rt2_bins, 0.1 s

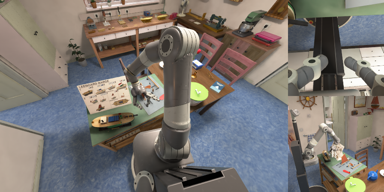R 380 69 202, -55 -20 -81, 21 -97 11, 29, tips 0 -27 176, 30 125 157, 0 25 178, -30 122 159. Camera 11 142 870, 56 -11 -82, -20 -98 0

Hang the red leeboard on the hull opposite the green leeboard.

0 138 109 128 129 130 132 207 128 128 128 128 128 128 128 128 128 128 128 128
